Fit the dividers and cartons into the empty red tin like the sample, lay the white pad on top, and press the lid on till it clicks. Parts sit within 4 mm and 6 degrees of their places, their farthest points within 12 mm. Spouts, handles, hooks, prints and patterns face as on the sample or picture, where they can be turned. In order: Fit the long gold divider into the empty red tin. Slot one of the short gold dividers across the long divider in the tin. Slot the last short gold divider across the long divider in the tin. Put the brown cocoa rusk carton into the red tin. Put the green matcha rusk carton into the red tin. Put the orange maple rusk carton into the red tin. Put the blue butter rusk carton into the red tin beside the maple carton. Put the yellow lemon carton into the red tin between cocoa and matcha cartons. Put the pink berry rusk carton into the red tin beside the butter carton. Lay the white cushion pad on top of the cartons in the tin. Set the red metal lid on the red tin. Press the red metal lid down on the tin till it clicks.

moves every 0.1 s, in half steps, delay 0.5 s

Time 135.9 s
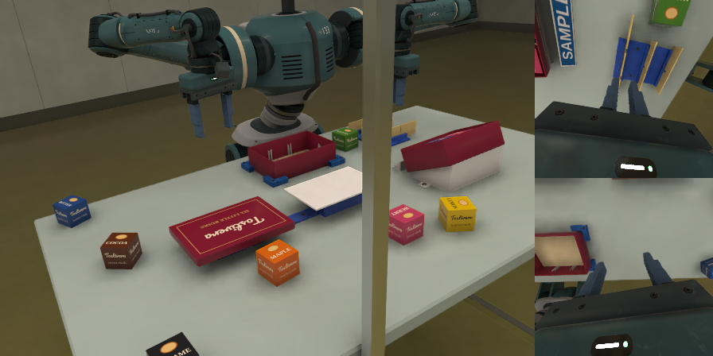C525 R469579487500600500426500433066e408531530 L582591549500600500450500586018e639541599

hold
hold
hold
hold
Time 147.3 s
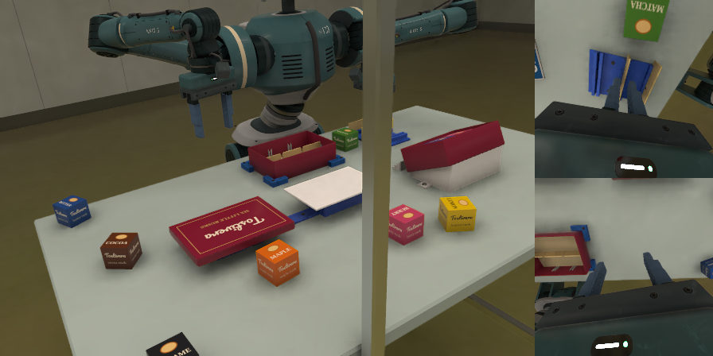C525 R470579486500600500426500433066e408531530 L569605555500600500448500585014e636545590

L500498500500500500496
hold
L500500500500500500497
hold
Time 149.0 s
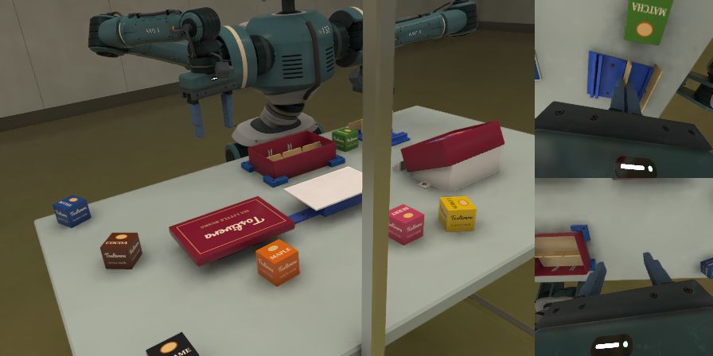C525 R470579486500600500426500433066e408531530 L568603554500600500445500583002e635546589

L458498468497462501500
L458500468497460503500
L456498468497460503500e462484470
L457498470497462501500e457482470
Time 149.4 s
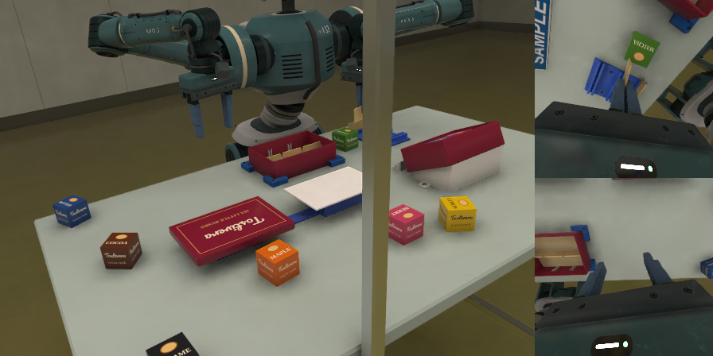C525 R470579486500600500426500433066e408531530 L560595549499600499426500567002e629538583

L457498470497462501500e457484470
L458498468497462501500
L458498468497462501500
L457500470497462501500
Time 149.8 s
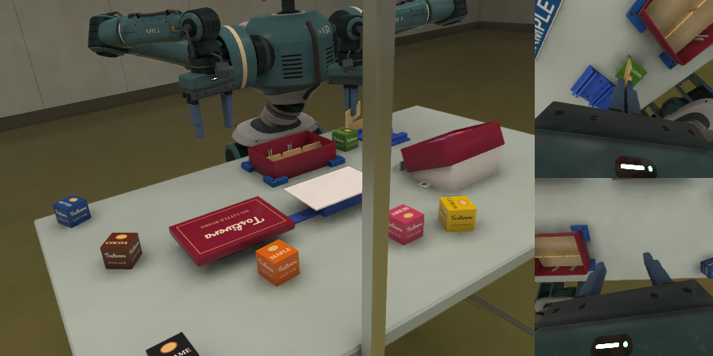C525 R470579486500600500426500433066e408531530 L551595542498600497410500543002e621536575

L457498470498460499500
L458498468498460499500
L458498468497462501500
L457500470496462501500
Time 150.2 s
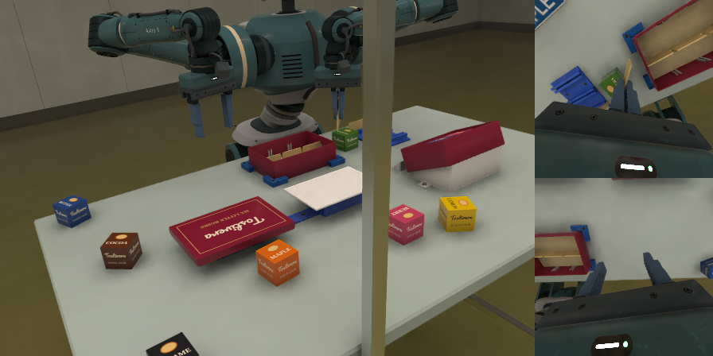C525 R470579486500600500426500433066e408531530 L541594535499600495401500516002e612532568

L457500470496462499500
L461502472498464499500e448490486
L464502475498468499500
L471502479498474499500
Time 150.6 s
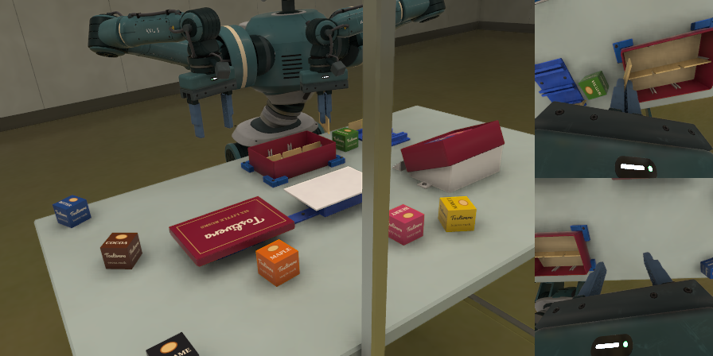C525 R470579486500600500426500433066e408531530 L533594530501600494400500490002e602531562

L478504484498480499500
L487506489499486502500
L491506495
L497504497500498500500
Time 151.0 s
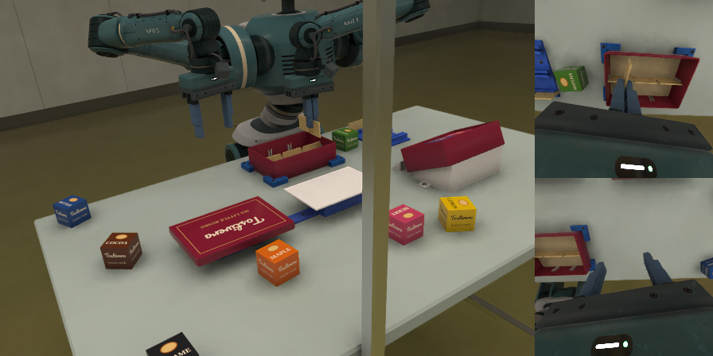C525 R469579486500600500426500433066e409531530 L525594523503600492407500463002e591529558

hold
hold
hold
L503502503
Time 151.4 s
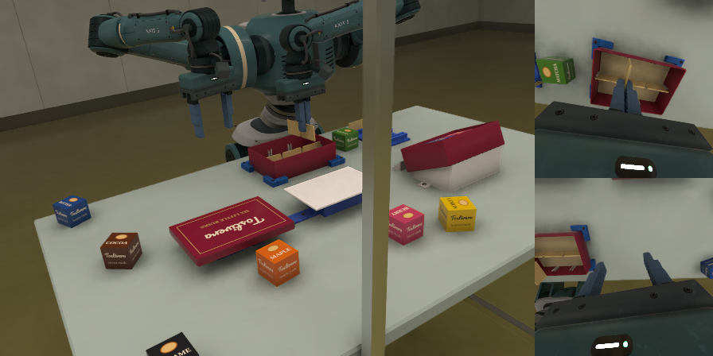C525 R469579486500600500426500433066e409531530 L520595520504600492414500449002e584529557

L504504506
L502508505500498500500
L499512502
L497512503
L496510505
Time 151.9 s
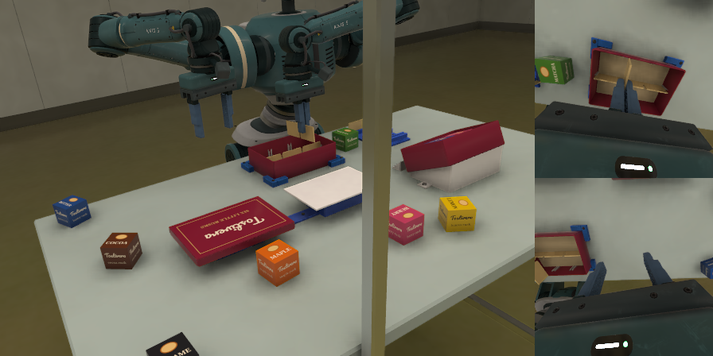C525 R470579486500600500426500433066e409531530 L519595519505600492415500448002e583530556

L499510504507500505500
L500514500514500509500
L501514498512502508500
L501508498507502505500
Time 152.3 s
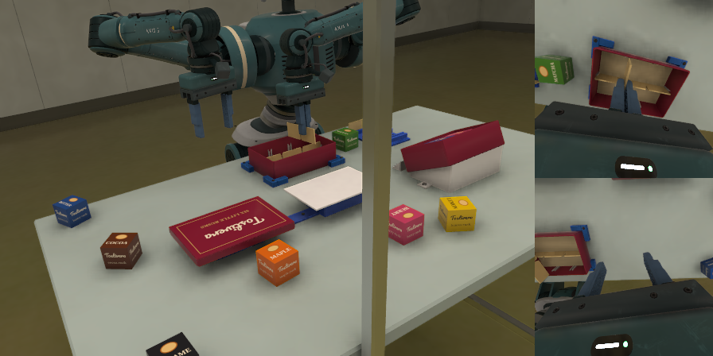C525 R470579486500600500426500433066e409531530 L520597520505600492415500447002e584530556

L501504498
hold
hold
hold
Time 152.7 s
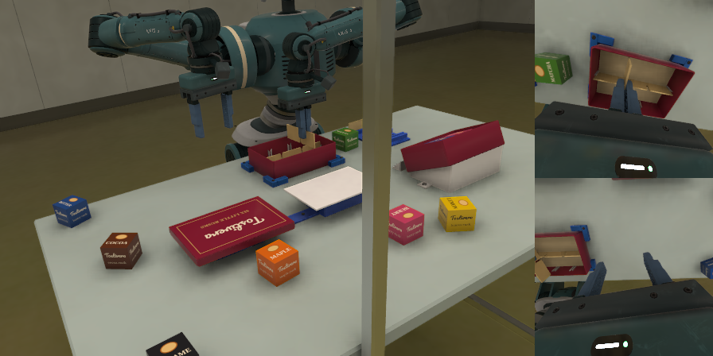C525 R470579486500600500426500433066e409531530 L519600520501600498415499447002e585533555

L502510501500498500500
L502520501
L500528500
L498532499
L500534500
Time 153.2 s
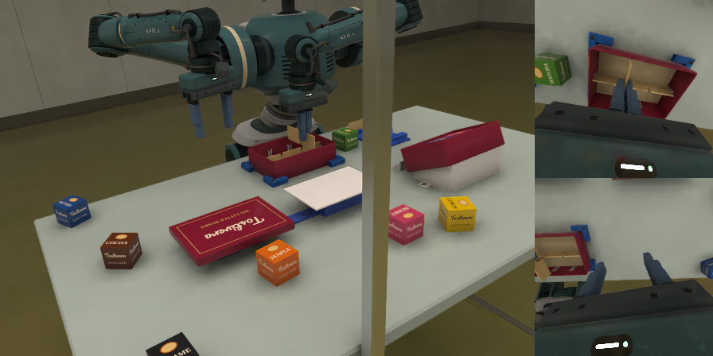C525 R470579486500600500426500433066e409531530 L520601520500600500415499448002e586535555

L500536500
L500532500e495508496
L500526500
L500516500
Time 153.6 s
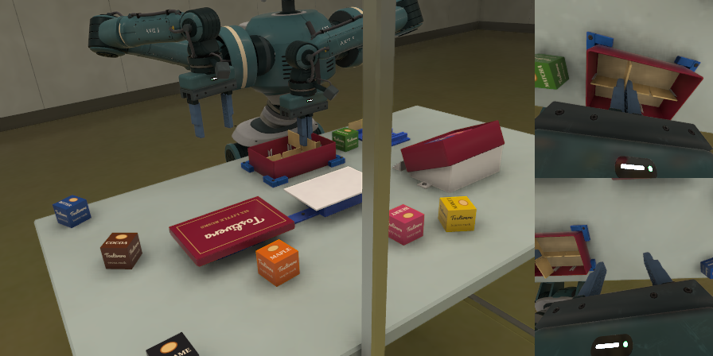C525 R470579486500600500426500433066e409531530 L520605520500600500415500447002e586537554

hold
hold
L500500500
hold
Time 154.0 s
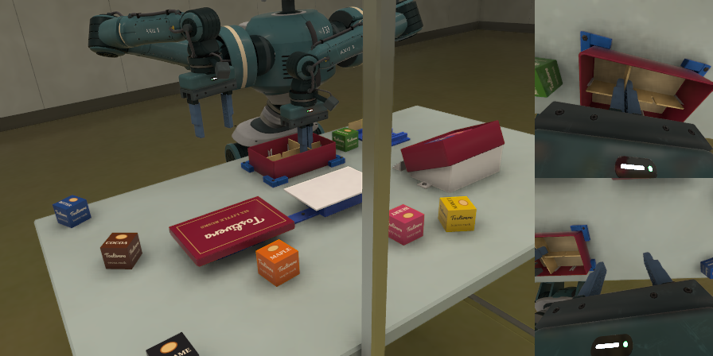C525 R470579486500600500426500433066e408531530 L520611520499600500415499447002e585539554

hold
hold
L500500500500500500511
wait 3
R499504502 L500496500
R499510502 L500488500
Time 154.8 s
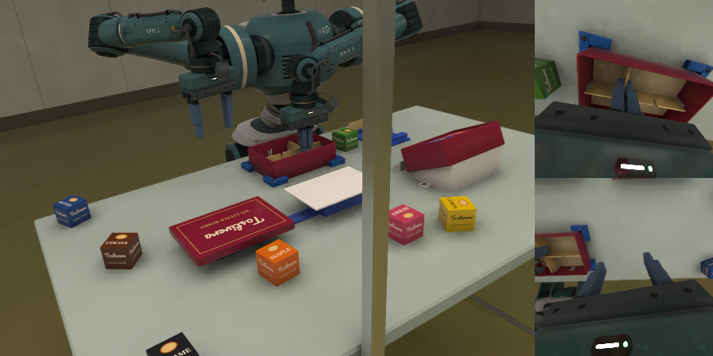C525 R470579486500600500426500433066e408531530 L520612520500600500415499447002e585540553

R500512500 L502474501
R500508500 L503450503500504500500
L511440510500512500505
L521456524500524500500
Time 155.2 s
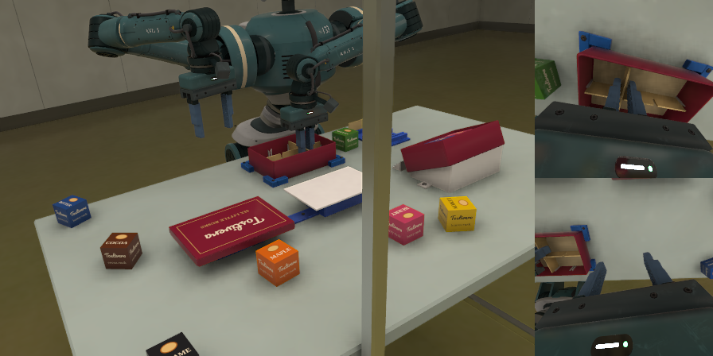C525 R470579486500600500426500433066e408531530 L520612520500600500415499447013e585540553

L530480534500532500500
L535494538500536500500
L535498538500536500500e540492518
L534498537501536498500
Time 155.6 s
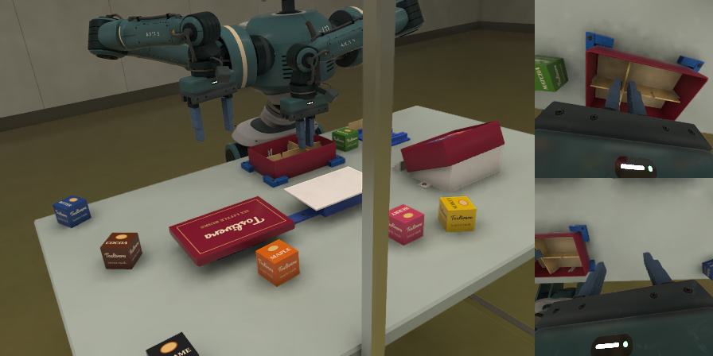C525 R469581487500600500426500433066e408532529 L520604521499600500414499449013e586537554

R500500500 L534498537501536498500
L534498537500538500500
L534500537500536500500
L533498539500536500500
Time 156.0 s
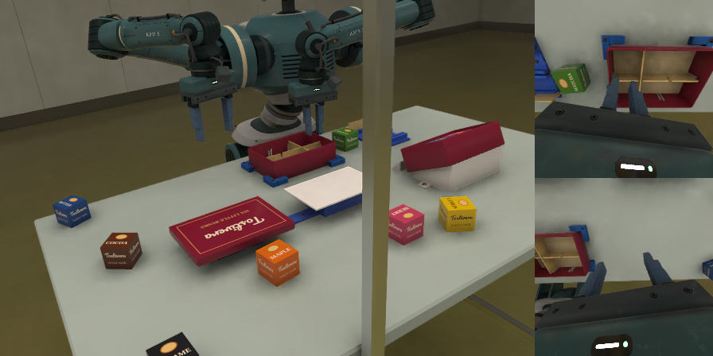C525 R469581487500600500426500433066e408532530 L527600528499600499404499471018e594534558

L533498539502536501500
L535498538502536501500
L535500538501536498500
L534498537501538498500
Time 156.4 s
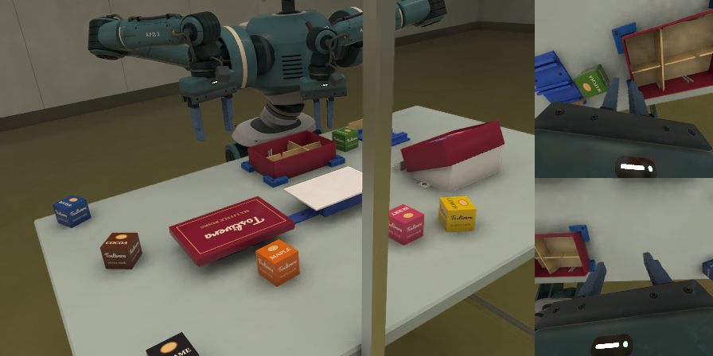C525 R470581487500600500426500433066e408532530 L534599536500600499400500498018e603534562

L532498537500536500500
L534498537500536500500e536498532
L535500538500536500500e535498533
L534500537500536500500e535506533
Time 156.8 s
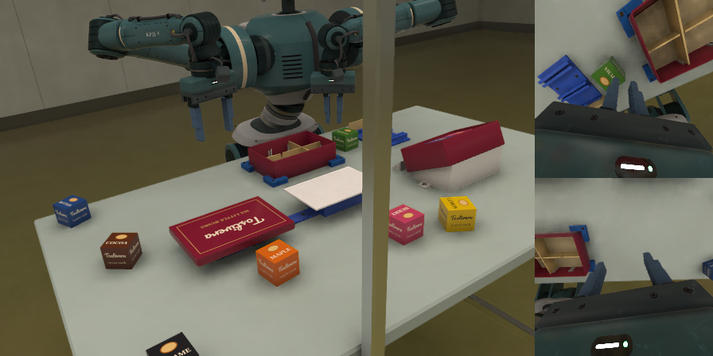C525 R470581487500600500426500433066e408532530 L541599544499600500403499524018e612535567

L534500537500536500500
L534498537501536498500
L532498537501534498500
L529500533500532500500
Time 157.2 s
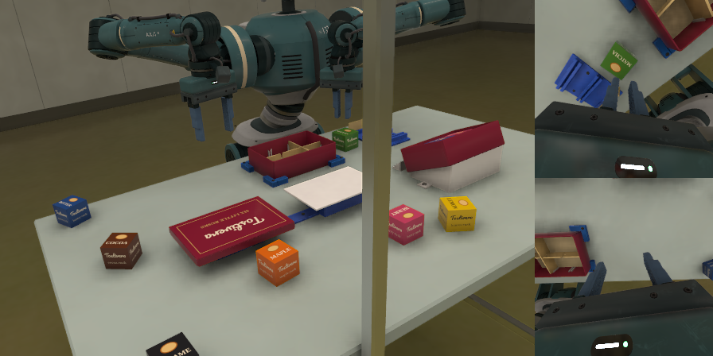C525 R470581487500600500426500433066e408532530 L548599552500600499413500550018e619536573

L526502528500528500500
L522504522500522500500
L516504516500516500500
L509504510503510499500
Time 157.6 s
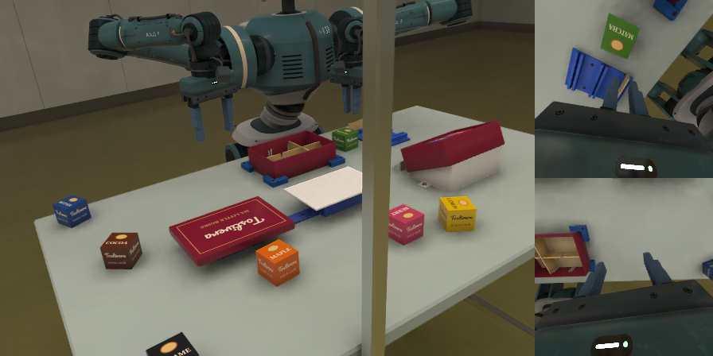C525 R470581487500600500426500433066e408532530 L556598560500600499430500571018e627537580

L504504506503506499500
L501502503500502500500
hold
hold
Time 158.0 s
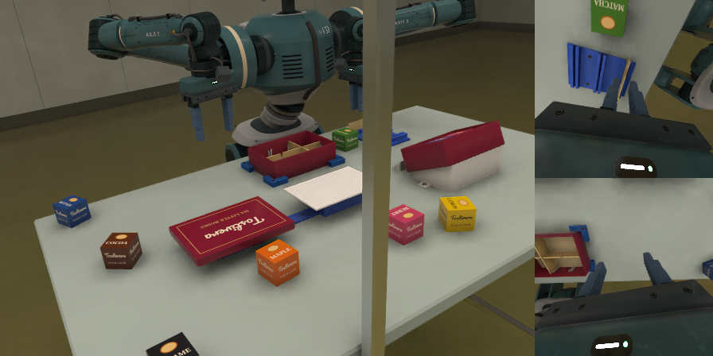C525 R470581487500600500426500433066e408532530 L561599566499600499445500583018e633540587

L500514500500500500496
L500530500
L498544499
L498548499
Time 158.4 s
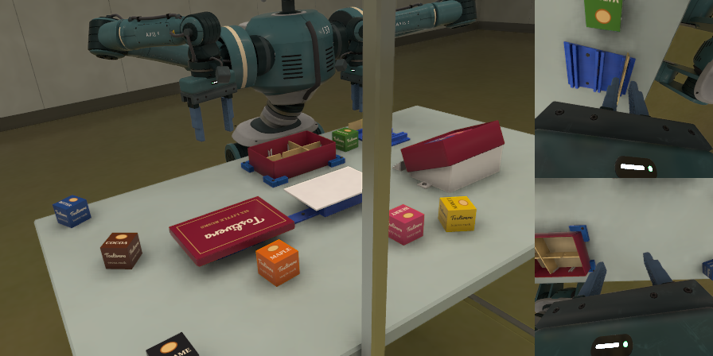C525 R469581487500600500426500433066e408532530 L562600567500600500448500585018e634541589

L500540500
L500526500
L500514500
hold
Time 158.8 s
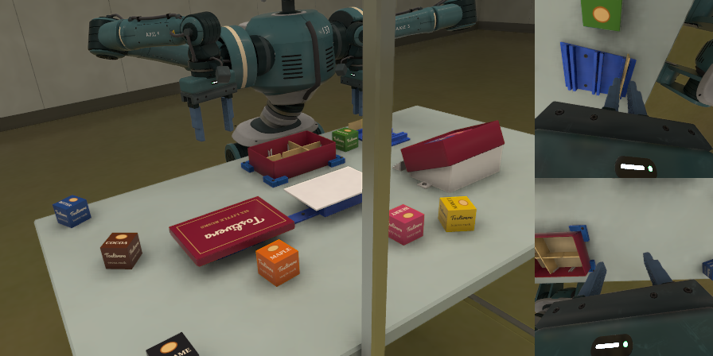C525 R470581487500600500426500433066e408532530 L562604567500600500448500585014e634542588

hold
L500498500500500500496
hold
L500500500500500500496
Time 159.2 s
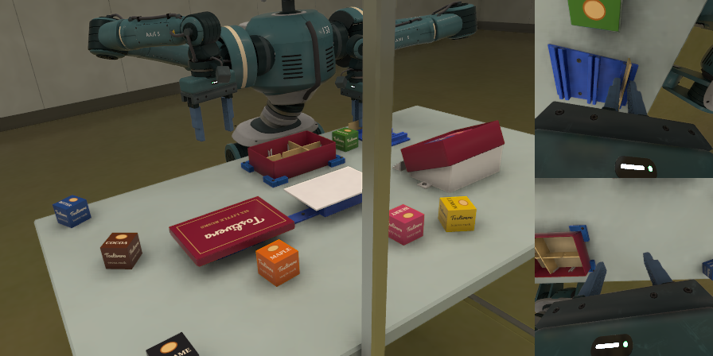C525 R470581487500600500426500433066e408532530 L562611567500600500448500585014e634547586

L500500500500500500497
hold
L500500500500500500497
hold
hold
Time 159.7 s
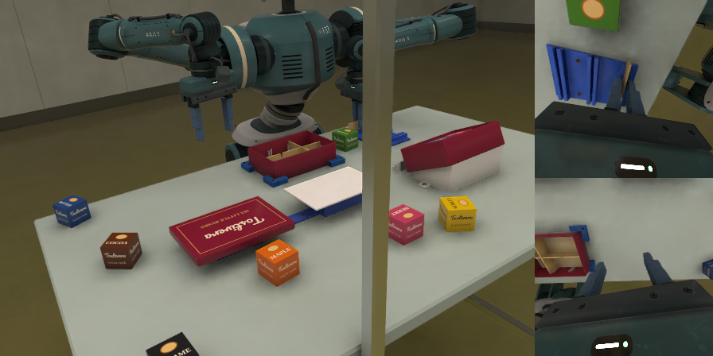C525 R470581487500600500426500433066e408532530 L562611567500600500448500585010e634548586

hold
hold
L500488500500500500505
L499470497
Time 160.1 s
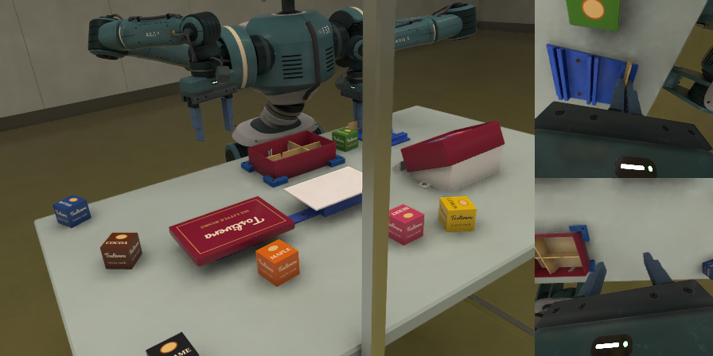C525 R470581487500600500426500433066e408532530 L562612567500600500448500585003e634548586

L492446493500494500500e494460500
L484432486500486500500e484450492
L473440476500474500500e476456479
L463456468499466502500e466464469
L456474463499462502500
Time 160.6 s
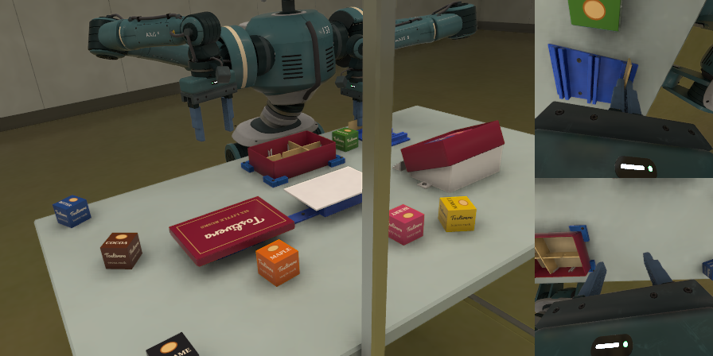C525 R470581487500600500426500433066e408532530 L562610567500600500448500585002e634547587

L454486463497460501500
L456492461497460501500
L456496461497462503500
L456496463497462503500
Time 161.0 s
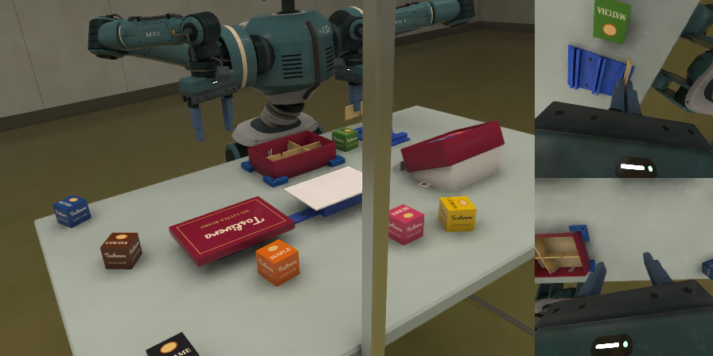C525 R470581487500600500426500433066e408532529 L557597563500600499436500577002e631539585

L456496463497462501500
L456496463497462501500
L456496461497460501500
L456496461497460501500
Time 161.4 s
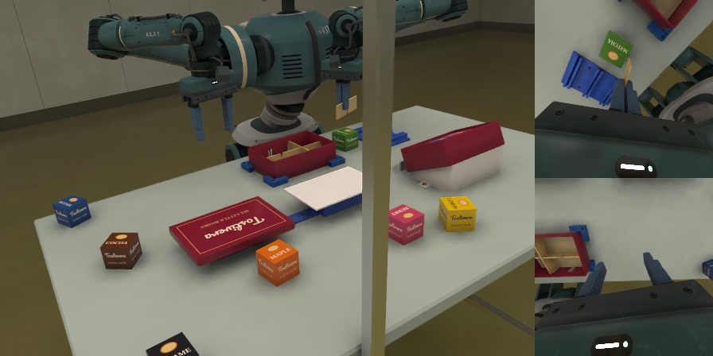C525 R469581487500600500426500433066e408532529 L548594555499600498417500556002e622533576

L456496463497462501500
L456496463497462501500e450482480
L456494463497462501500
L456494463498462499500
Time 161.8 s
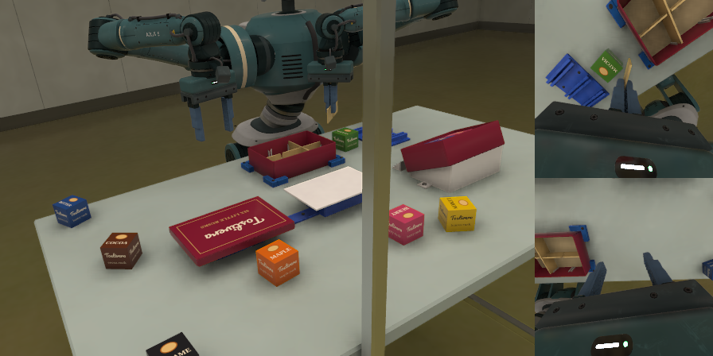C525 R469581487500600500426500433066e408532529 L539593548499600496406500534002e612531569

L458496462498462499500
L458498462496462501500
L458498464496462501500
L459498466498464499500
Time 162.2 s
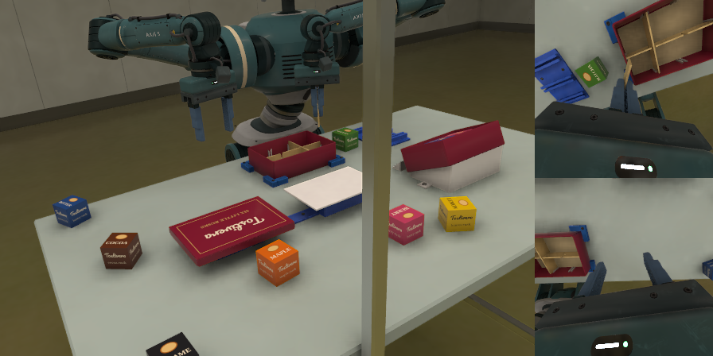C525 R470581487500600500426500433066e408532529 L529592539500600494400500501002e602528564

L464498470498468499500
L471500475498474499500
L478500479498480499500
L486502486498486499500
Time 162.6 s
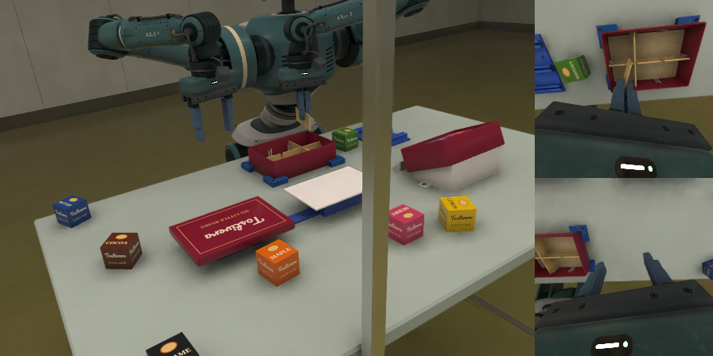C525 R470581487500600500426500433066e408532529 L519591531502600492404500473002e590526560

L492504493
L497504497499498502500
hold
hold
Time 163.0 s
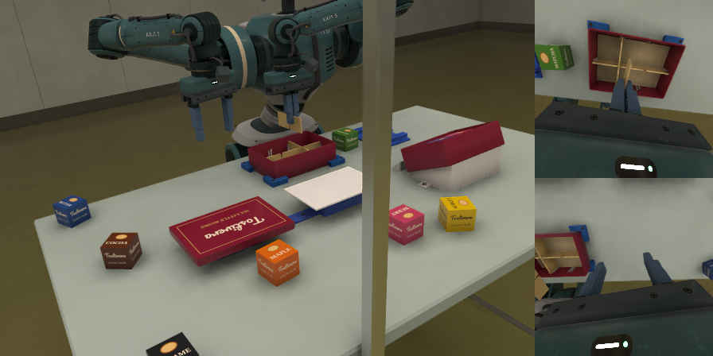C525 R469581487500600500426500433066e408532529 L512591525504600492412500452002e580526557

hold
hold
B504495500
B510486500
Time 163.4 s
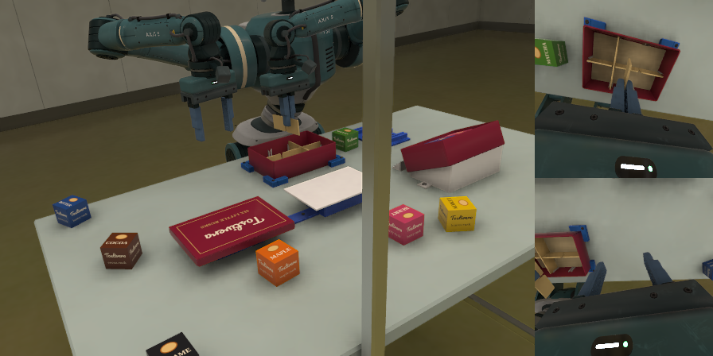C525 R469581487500600500426500433066e408532530 L511592524504600492414499448002e577526557

B516479501
L498502495501498498500 B518477501
B515481501
L501498503500500500500 B508489500
hold
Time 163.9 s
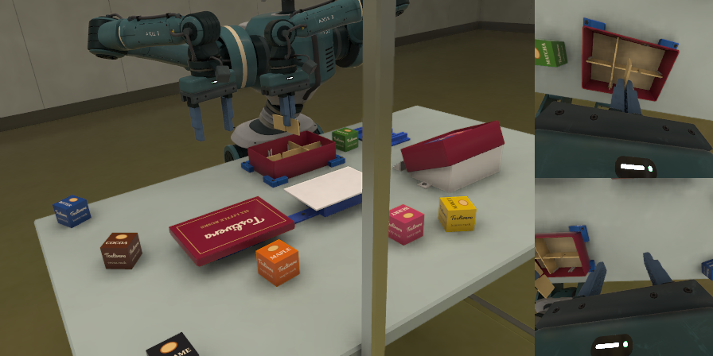C525 R469581486500600500426500433066e408532529 L510592523504600491414499448002e577526556

hold
hold
hold
hold
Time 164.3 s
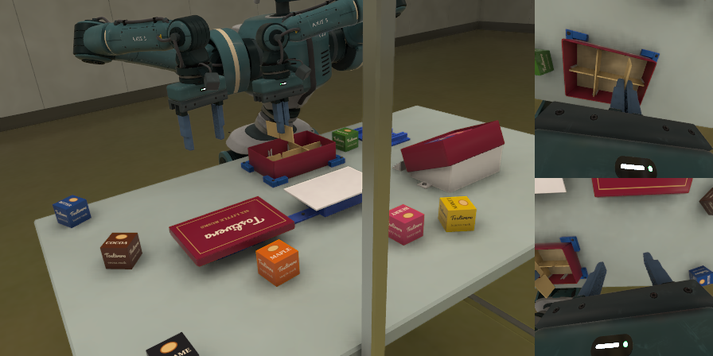C525 R465581474500600500426500432066e404532518 L506592511505600492415500447002e572526546

hold
L500508500
L502518501
L501520503
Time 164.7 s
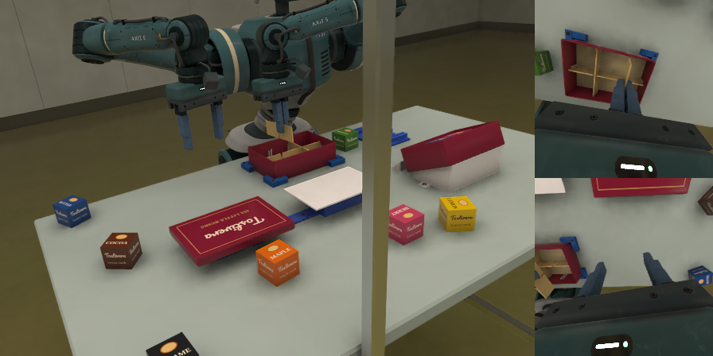C525 R465581475500600500426500433066e403532518 L506592512505600492415500448002e572526545

L502514501
L500508500
hold
hold
hold
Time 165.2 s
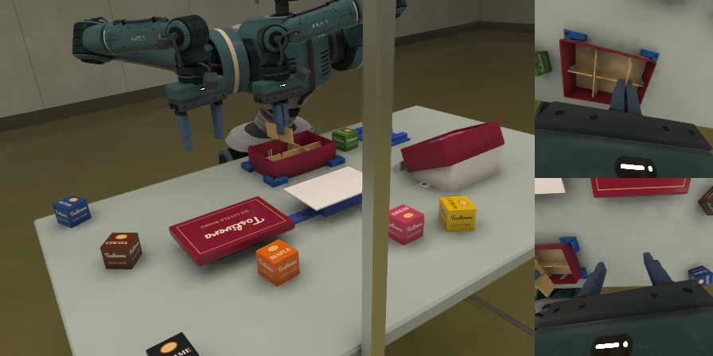C525 R465581475500600500426500433066e404532518 L506594512505600492415500448002e572527545

L502506501
L501514503500498500500
L499514504
L495510507502500501500
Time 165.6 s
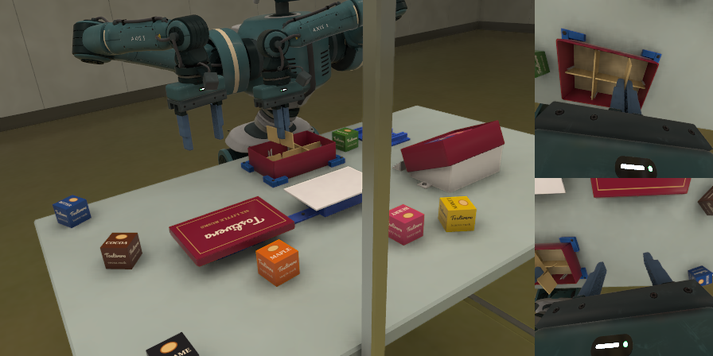C525 R465581475500600500426500433066e403532518 L506596512505600492415500448002e572528544

L497510503507500505500
L500514500514500509500
L501514498512500508500
L501510498507500505500
hold
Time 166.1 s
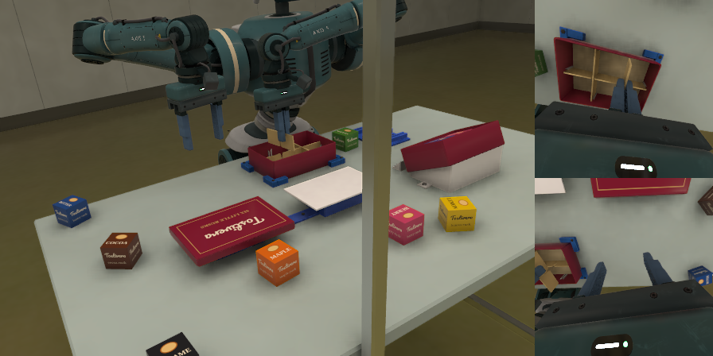C525 R465581475500600500426500433066e403532518 L506598512505600492415500447002e572529544

hold
hold
L502510501
L502520501500502500500
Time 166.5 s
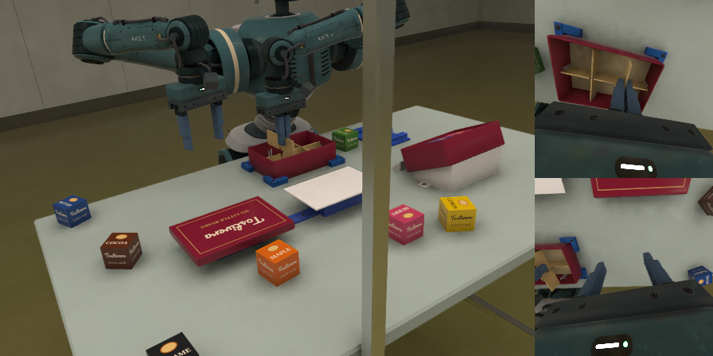C525 R465581475500600500426500433066e404532518 L506600512500600499415499447002e574533543

L502528501
L500532500
L500536500
L500538500
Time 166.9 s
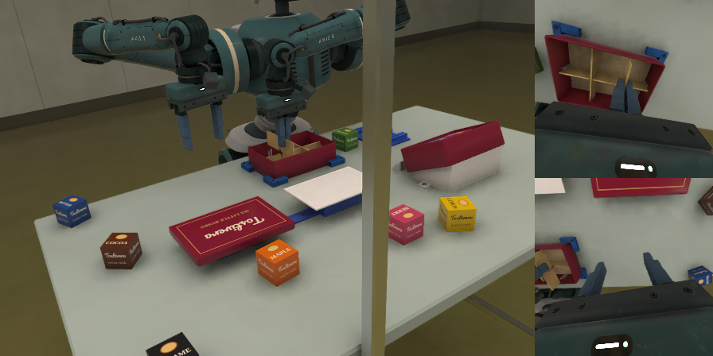C525 R465581475500600500426500433066e403532518 L506601512499600500415499447002e574533543

L500532500e492506497
L500524500e494504498
L500514500
hold
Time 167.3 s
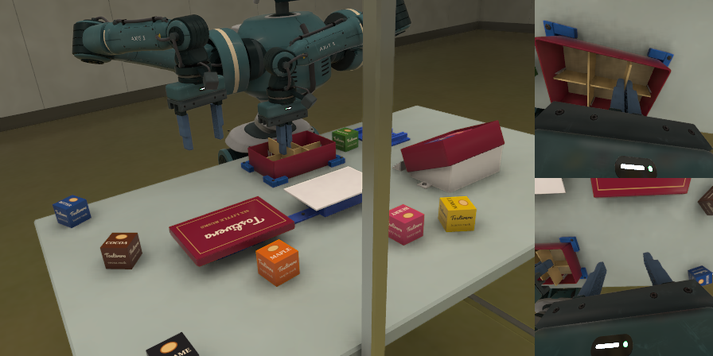C525 R465581475500600500426500433066e403532518 L507607512499600500415499448002e574536542

hold
L500500500
hold
hold
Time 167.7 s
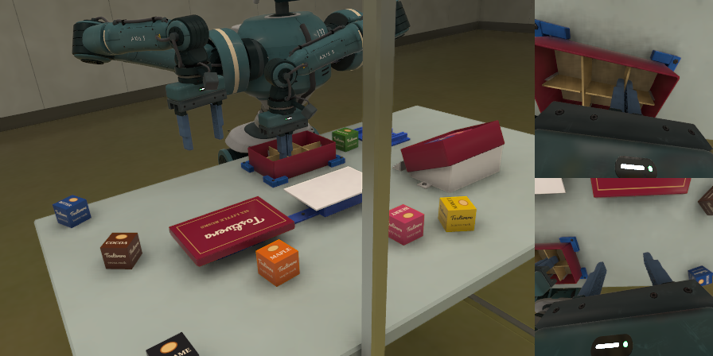C525 R465581475500600500426500433066e403532518 L507612512500600500415499448002e574538541

hold
R494498492500496500492 L500500500500500500511
R486496480500492500500
R470504460500484500500 L500492500
R455516440500476500500 L502478501
R444528425500470500500 L506454502
R438532417500468500500 L516436508500500500540
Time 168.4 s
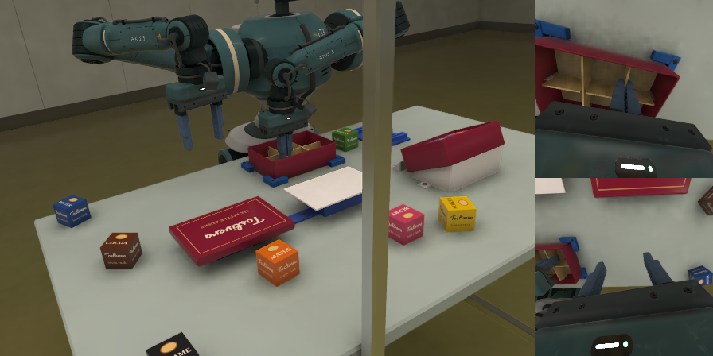C525 R465581475500600500426500433066e403532518 L507612512500600500415499448002e574538541

R437534414499466502500 L547444523500502500540
R437534414499466502500 L580464539500504500540e580470530
R437534414499466502500 L596480547502504501535e594474540
R437534414497466501500 L597484549502504501500
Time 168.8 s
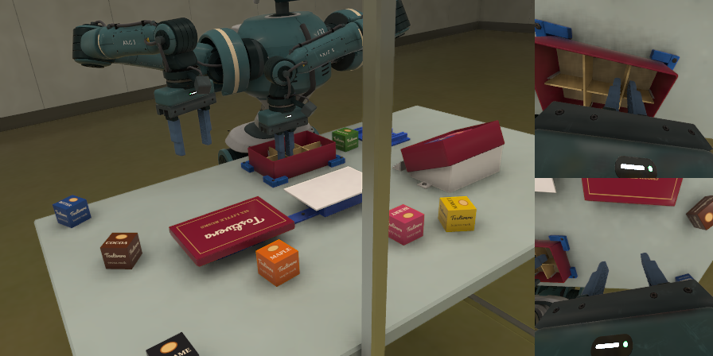C525 R459582467500600500434500425058e403535516 L507610512500600499415499448013e574537541

R443532421497468501500 L597488549501504498500
R449528429498472499500 L597488549501504498500
R459524441498478499500 L597488549501504498500
R469520455497482501500 L597486549500506500500
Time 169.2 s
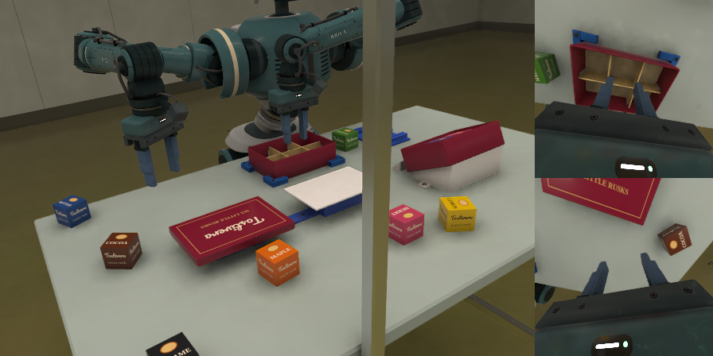C525 R446589449500600501454501411058e406537512 L516599517499600499414499449040e585531546

R481516470497488501500 L597486549e580500585
R489510483500494500500 L597486549503504499500e574500592
R496506492500498500500 L597488549503504499500
L597488549503506499500
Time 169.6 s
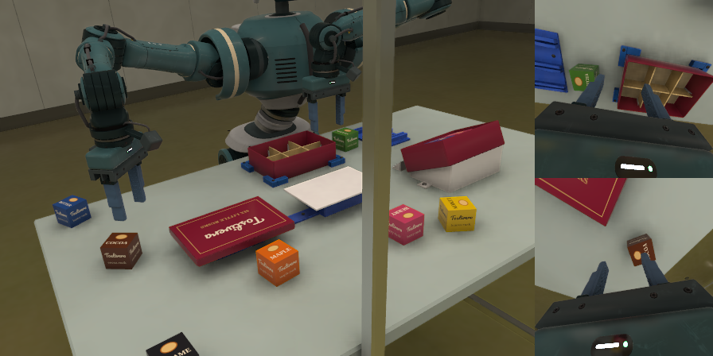C525 R434596432500600501476501403058e413535504 L537596527499600499413499451066e605528557

L597488549
L597486549501504498500
L597486549501504498500
L597486549501506498500e526530617
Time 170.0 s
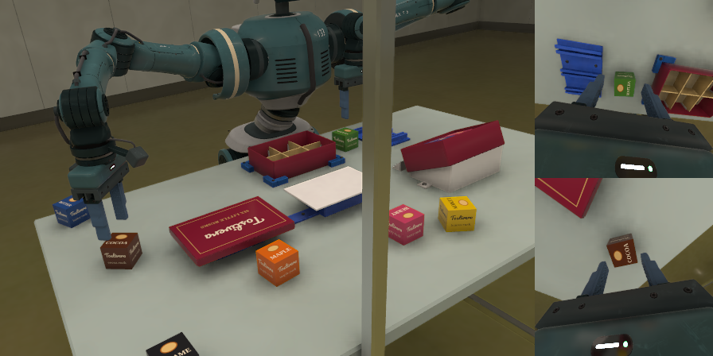C525 R429600425500600500485500401058e418536499 L557593538499600499411499454066e623528575

L598486547e516532612
L598486547500504500500e506538608
L600486548500504500500e498540601
L600486548503504499500
